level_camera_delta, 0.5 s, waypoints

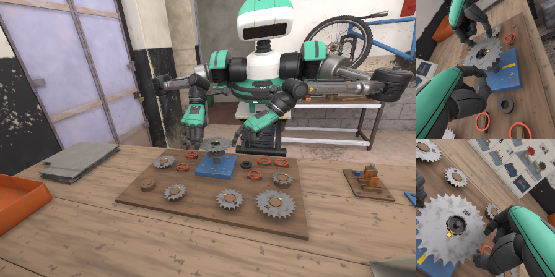R -61 304 611, -6 100 -1, -19 -2 -98, 20, tips 15 22 124, 15 71 125, 6 44 75, -10 41 66, -21 39 60. L 122 316 579, -8 100 3, 99 7 8, 0, tips 33 -78 94, 29 -109 121, 6 -40 64, -10 -38 59, -22 -37 54. Base. Camera 421, -4 43 90, 100 10 0

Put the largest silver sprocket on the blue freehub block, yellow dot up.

R503509500500500500497t504502500i500498500m500501500r500500500l500500500 L499509501500500500500t500500500i502491496m500501500r500500501l500500500 B500500500
